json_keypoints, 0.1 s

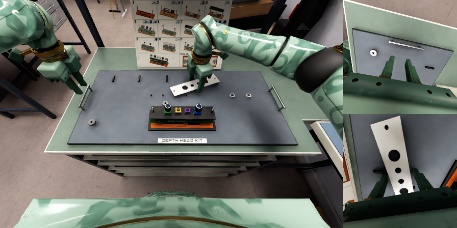R 586 -104 35, 1 0 -100, -93 -38 -1, 66. L 498 320 108, -1 1 -100, 100 -2 -1, 29. Base. Head 0 58. Camera 172 0 452, 53 0 -85, 0 -100 0
{"right": {"points": [584.6, -103.9, 154.7, 626.0, -88.0, 35.2, 546.6, -120.5, 34.2]}, "left": {"points": [499.2, 319.3, 228.5, 522.4, 319.7, 108.2, 473.6, 320.8, 108.7]}, "base": [0.0, 0.0, 0.000], "head": [0.000, 1.013]}

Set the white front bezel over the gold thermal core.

{"right": {"points": [585.1, -103.8, 154.9, 608.1, -95.5, 35.2, 565.7, -112.8, 34.6]}, "left": {"points": [499.3, 319.2, 228.4, 522.5, 319.6, 108.1, 473.7, 320.6, 108.6]}, "head": [-0.002, 1.010]}
